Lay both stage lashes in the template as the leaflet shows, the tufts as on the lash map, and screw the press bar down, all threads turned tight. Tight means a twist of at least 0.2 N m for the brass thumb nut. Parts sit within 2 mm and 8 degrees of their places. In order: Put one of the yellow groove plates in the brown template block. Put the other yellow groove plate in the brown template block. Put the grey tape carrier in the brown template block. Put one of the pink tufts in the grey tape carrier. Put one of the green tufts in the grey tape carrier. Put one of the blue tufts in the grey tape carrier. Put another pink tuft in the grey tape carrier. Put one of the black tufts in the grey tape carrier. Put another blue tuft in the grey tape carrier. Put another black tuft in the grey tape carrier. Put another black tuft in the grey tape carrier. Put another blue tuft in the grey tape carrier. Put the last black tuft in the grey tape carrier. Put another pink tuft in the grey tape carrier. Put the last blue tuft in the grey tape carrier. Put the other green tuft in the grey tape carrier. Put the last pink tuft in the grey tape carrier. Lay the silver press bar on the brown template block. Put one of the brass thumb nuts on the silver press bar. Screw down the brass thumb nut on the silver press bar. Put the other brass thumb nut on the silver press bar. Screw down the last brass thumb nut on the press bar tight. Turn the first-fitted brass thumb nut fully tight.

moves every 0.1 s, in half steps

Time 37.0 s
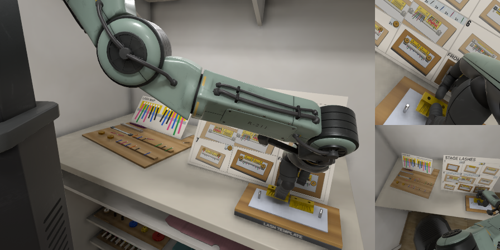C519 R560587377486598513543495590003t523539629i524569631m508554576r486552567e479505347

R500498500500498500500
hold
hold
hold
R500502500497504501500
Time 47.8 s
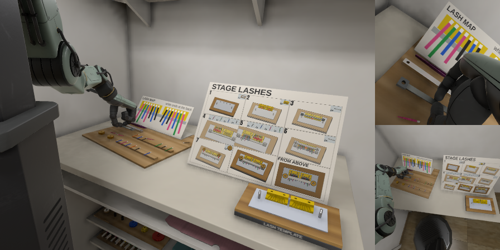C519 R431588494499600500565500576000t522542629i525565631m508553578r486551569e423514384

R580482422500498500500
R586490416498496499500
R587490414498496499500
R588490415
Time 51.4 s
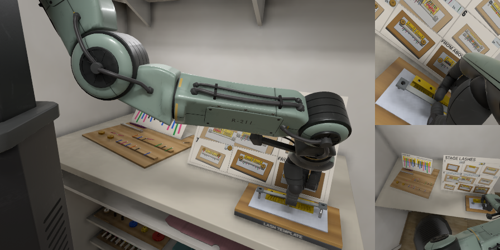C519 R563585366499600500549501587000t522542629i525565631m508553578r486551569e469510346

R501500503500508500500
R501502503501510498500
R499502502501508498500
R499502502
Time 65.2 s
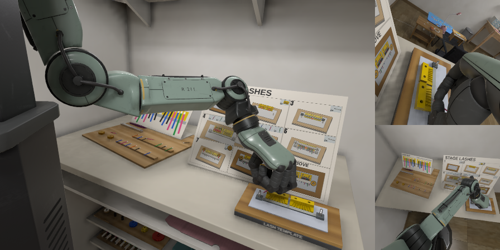C519 R552585373503600498568497427000t522548629i525563631m508552580r486550571e448517361

R504506502498494508500
R505512503497486519500
R506512501498482521500
R504512502499484520500
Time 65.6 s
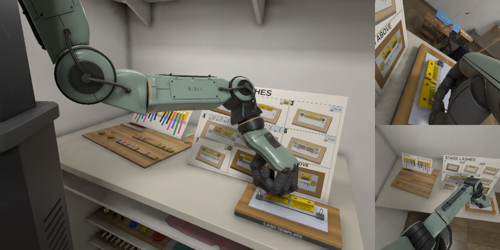C519 R553587374492600496575504433000t522548629i525563631m508552580r486550571e452516362

R502510501500490513500
R500508500
R498506499
R498506499
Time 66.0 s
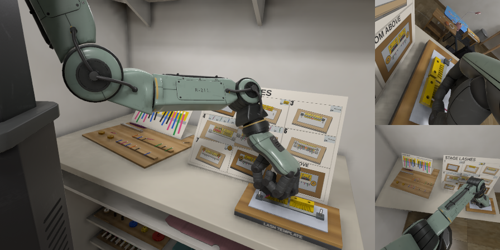C519 R552589374486599496577508437000t522548629i525563631m508552580r486550571e455515362

hold
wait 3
Rt500502499i500499499
Rt500501500i500499500
Rt500499500i500501500
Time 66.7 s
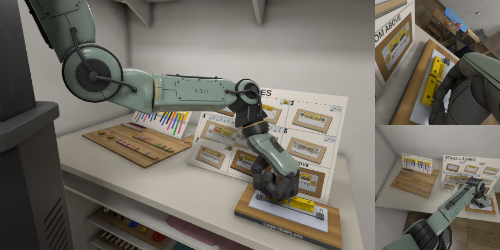C519 R552590374486599496577508437000t522548629i525564631m508552580r486550571e455515362

hold
Rt500498500i500502500m500500501
Rt500495500i499505500m500499504r500499504
Rt500496500i499505500m500498505r500499506
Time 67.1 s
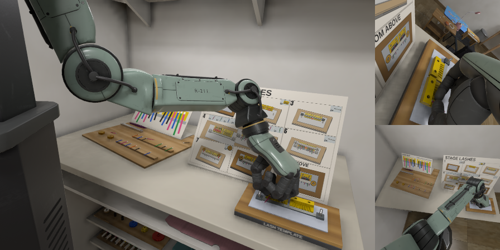C519 R552590374486599496577508437000t522545629i525566631m508552582r487550572e455515362

Rm500499504r500499506
Rm500500503r500499505
Rm500500503
Rm500501503
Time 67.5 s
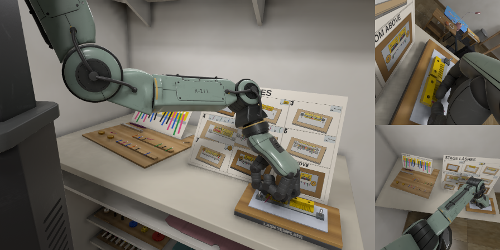C519 R552590374486599496577508437000t522543629i524570631m508551587r487548579e455515362

hold
hold
Rm500501501
R499490502
R498474504
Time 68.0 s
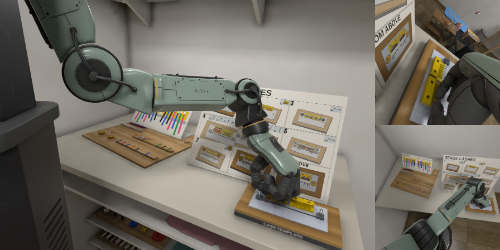C519 R552589374486599496577508437000t522542629i524570631m508552589r487548579e455515362

R486468515500502500500
R466472536499502497500
R445480559499502497500
R428492575501504498500
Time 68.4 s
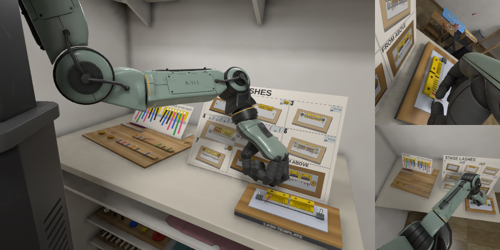C519 R545583381488599496576506436000t522542629i524570631m508552589r487548579e449516363

R421500583502506496500
R420502585502506496500
R420502587502506496500
R420502587502506496500
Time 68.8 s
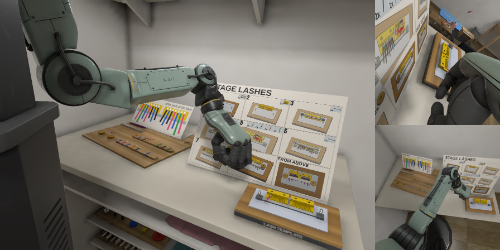C519 R528583400492600497573504432000t522542629i524570631m508552589r487548579e441518364

R420502587502506496500
R420502587502506496500
R420502587503506499500
R420502587503506499500
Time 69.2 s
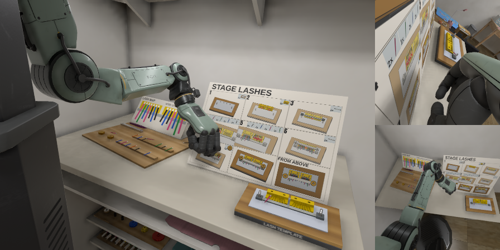C519 R510583419497600498570501429000t522542629i524570631m508552589r487548579e438517369

R421500588502506496500
R421500588502506496500
R425502581501506498500
R433502574
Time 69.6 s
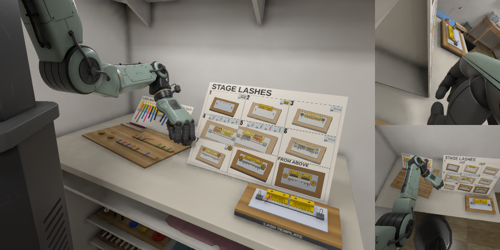C519 R493583438501600499567498426000t522542629i524570631m508552589r487548579e437515380

R443506563502504501500
R455514549
R471522530
R488526514502500501500
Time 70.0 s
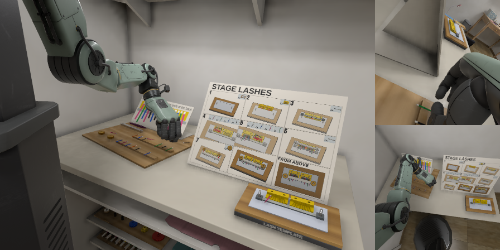C519 R483586449501600499566498425000t522542629i524570631m508552589r487548579e436512389

R497522505
hold
hold
hold
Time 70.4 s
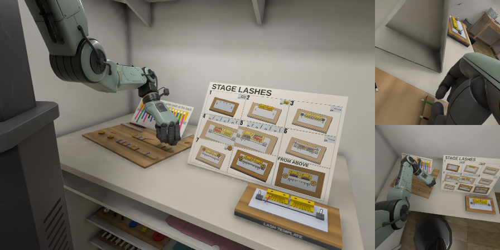C519 R483589450501600499566499424000t522542629i524570631m508552589r487548579e436511390

hold
R510514503
R519526507
R513524505
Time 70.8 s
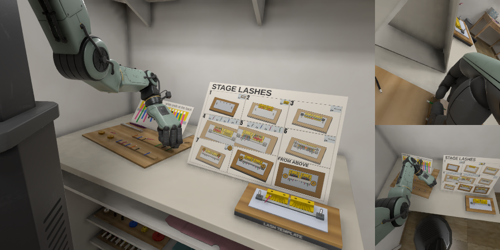C519 R485592451501600499566499424000t522542629i524570631m508552589r487548579e438510392

R505518503
R500510500
R498502499500500500500
hold
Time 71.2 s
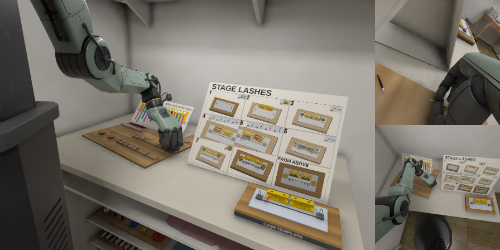C519 R485594451501600499566499424000t522542629i524570631m508552589r487548579e438510393

hold
Rt500502500i500498500
Rt501505500i501495500
Ri501495500
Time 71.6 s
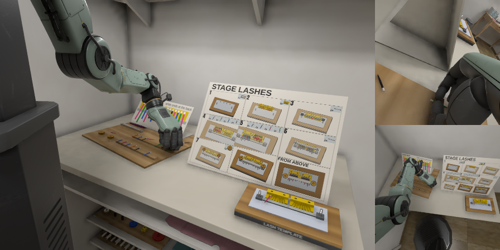C519 R485594451501600499566499424000t522546629i525567631m508552589r487548579e438510393

Rt500505500i500495500
Rt500504500i500497500
Rt500501499i500498499m500500499r500500499
R500502500t501502498i501497498m500500496r500500497
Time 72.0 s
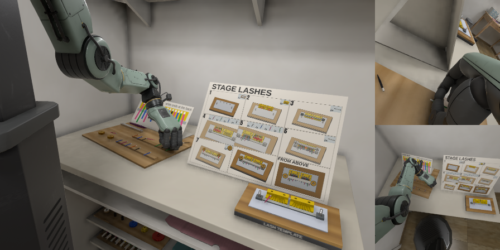C519 R485594451501600499566499424000t522548629i525564631m508552589r487548579e438510393

Rt501503498i501496498r500500496
Rm500500496
Rt500504498m500500496r500500497
Rm500500496r500501497
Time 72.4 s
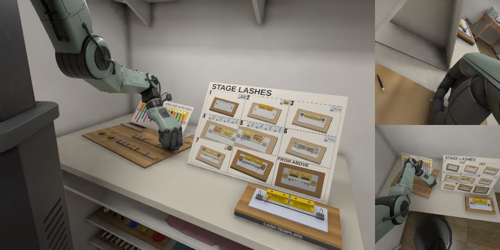C519 R485594451501600499566499424000t523547629i525564631m508553583r487548574e438510393

R500498500m500500497r500501497
R500482500
R504462497
R516446481
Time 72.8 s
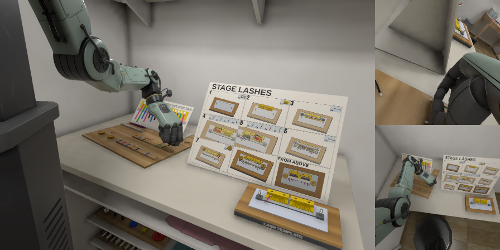C519 R486588450501600499566499425000t522547629i525564631m508553581r487549572e438511391

R533440463499498502500m500501499r500501499
R552450437496498503500
R571466417496498503500
R580474410496496503500
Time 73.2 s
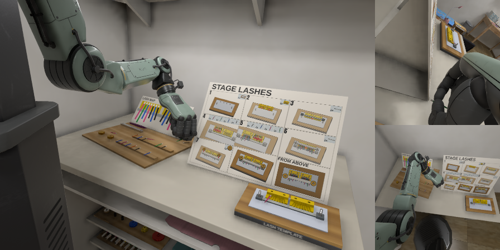C519 R499578435498600498567500426000t522547629i525564631m508553580r487550571e439515380

R581476407496496503500
R581480407496498503500
R582486405495498502500
R582494405495496502500
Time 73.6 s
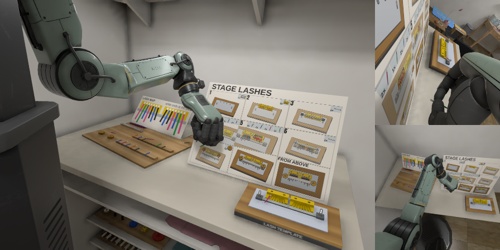C519 R517574414495600496569500427000t522547629i525564631m508554580r487550571e441517370

R582500405494496504500
R584500406495496502500
R584500406495496502500
R582500405
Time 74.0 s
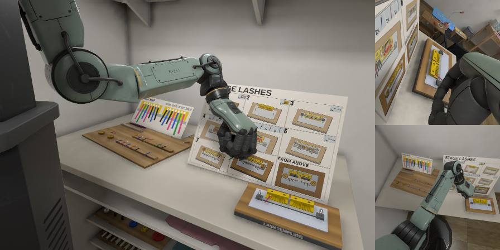C519 R535575393491599493571501430000t522547629i525564631m508554580r487550571e445517366

R581502407496498500500
R574504412496496500500
R566510424496498500500
R548526446
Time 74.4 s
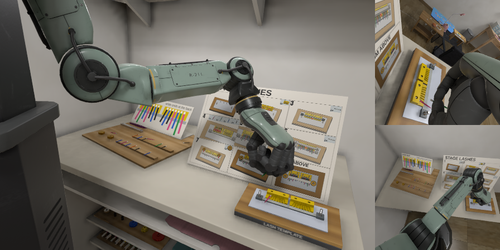C519 R551576375490599491572501430000t522547629i525564631m508554580r487550571e452515364

R531540466498498499500
R514540485
R503532495
R498518499
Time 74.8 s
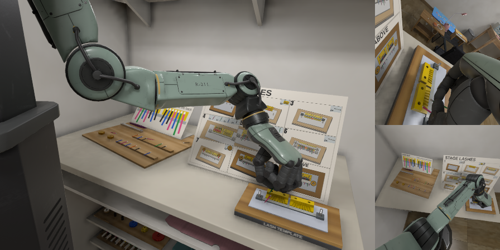C519 R553584372490599490572501431000t522547629i525564631m508554580r487550571e455515363

hold
hold
R500510500497500496500
R502518501496500495500
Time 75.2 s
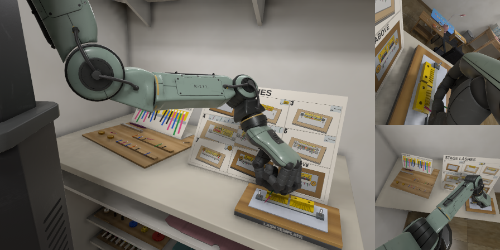C519 R553586372492599489572498431000t522547629i525564631m508554580r487550571e455515364

R499520502
R499516502497498496500
R500514500
R500510500
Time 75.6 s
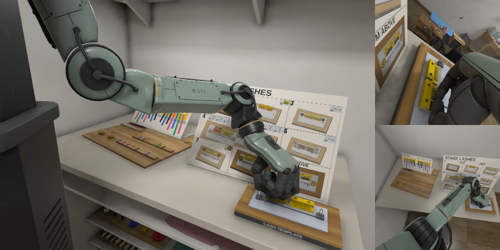C519 R554590372494599487573496432000t522547629i525564631m508554580r487550571e455515364

hold
hold
hold
Rt500502499i500498499
Rt499500500i500499500
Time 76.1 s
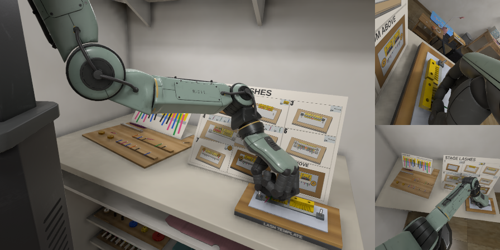C519 R554590372494599487573496432000t522547629i525564631m508554580r487550571e455514364

Rt500499500i500501500
Rt500498500i500503500m500500502r500499502
Rt500495500i499506500m500498504r500499505
Rt500497500m500499506r500499506
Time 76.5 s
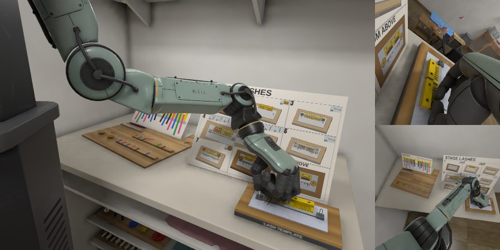C519 R554590372494599487573496432000t522544629i525568631m508552583r487549575e455515364

Rm500500506r500499505
Ri500501499m500500505r500499504
Ri500500499m500500503
hold
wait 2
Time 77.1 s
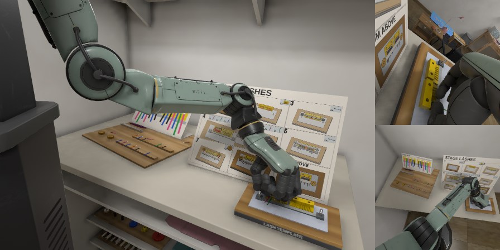C519 R554590372494599487573496432000t522543629i524570631m508552589r487548580e455515364

R497492501
R493478505
R475474519500502500500
R450482537
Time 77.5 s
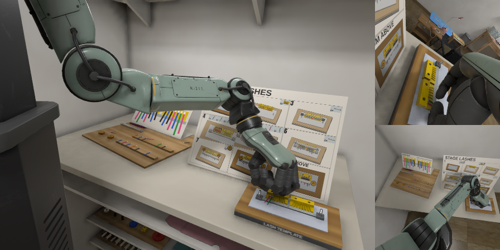C519 R551586374494599487573496431000t522543629i524570631m508552589r487548580e452515364

R427492555501502498500
R410498566503502499500
R403500572503502499500
R403502572504502497500
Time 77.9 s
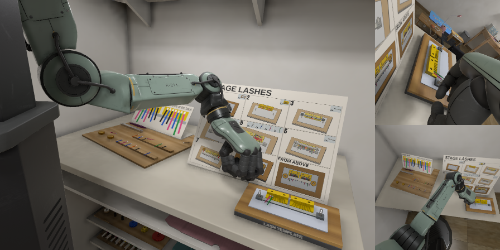C519 R532585388496599488572495430000t522543629i524570631m508552589r487548580e441518363

R403502572505504498500
R402502573505504498500
R400502572505504498500
R400502572504504500500
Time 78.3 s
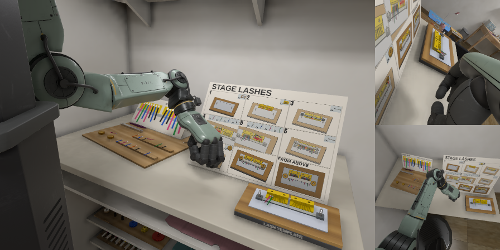C519 R511585404499600492569495428000t522543629i524570631m508552589r487548580e434519361

R400502572504504500500
R402500573505504498500
R402502573504504500500
R402502573504502500500
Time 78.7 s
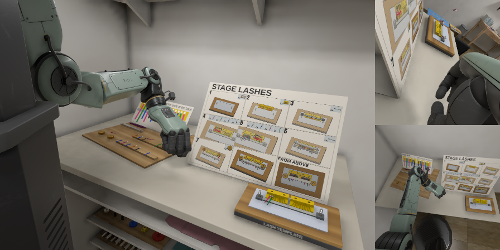C519 R489585420502600495567495426000t522543629i524570631m508552589r487548580e431519364

R406500569504502500500
R414500562504502502500
R427502555504502502500
R441508546
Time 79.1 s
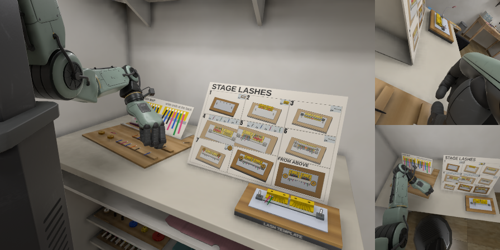C519 R470585434504600497566495425000t522543629i524570631m508552589r487548580e429517372

R459514533
R476520517
R489518508
hold
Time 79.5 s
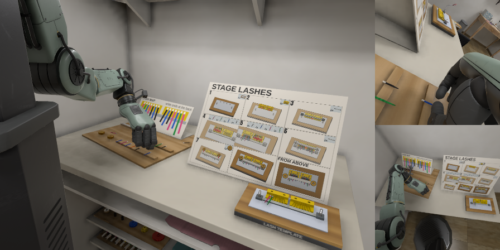C519 R464589439503600497566496425000t522543629i524570631m508552589r487548580e429516377

hold
hold
R512512504500502500500
R521524506
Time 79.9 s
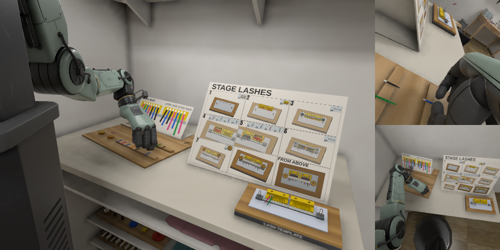C519 R464590439503600497565496424000t522543629i524570631m508552589r487548580e429516378

R517524506
R505518503
hold
R498502499
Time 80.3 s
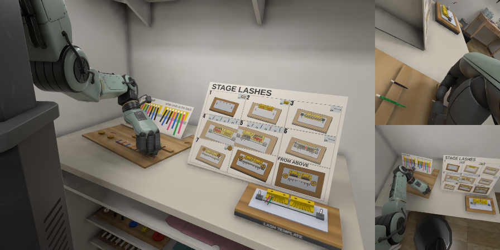C519 R467594440502600497565496424000t522544629i524570631m508552589r487548580e430515380

hold
Rt500499500
Rt500502500i500498500
Rt500505500i500495500
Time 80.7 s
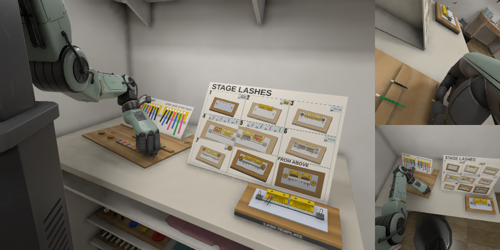C519 R466594440503600497565496424000t522544629i524570631m508552589r487548580e430516380

hold
Rt500504500i500495500
Rt500500499i500499499
Rt501502498i501497498m500500498r500501498
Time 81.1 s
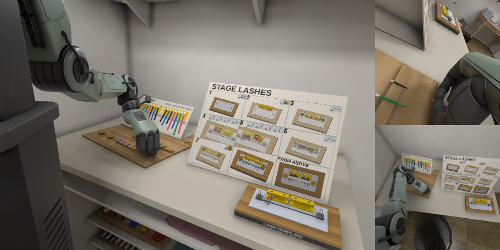C519 R466594440503600497565496424000t522548629i525565631m508552589r487548580e430516380

Rm500500496r500500496
hold
Rt500503499i500497499m500500496r500500496
R500496500m500500496r500500497
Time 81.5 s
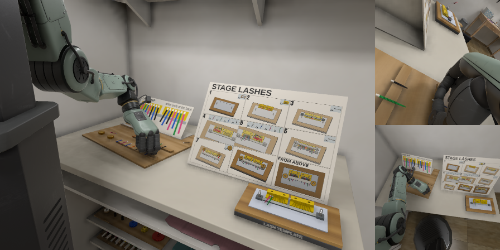C519 R466594440503600497565496424000t522548628i525565630m508552585r487548575e430516380

R501480498r500501497
R507466495m500501497r500501498
R529462479500498500500
R555464458
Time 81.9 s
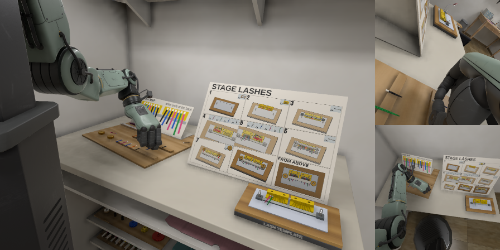C519 R469588438503600498566497425000t522548629i525565630m508553580r487549572e430516376

R577474441499496502500
R592484430499496502500
R597490424499496502500
R597490424499494502500
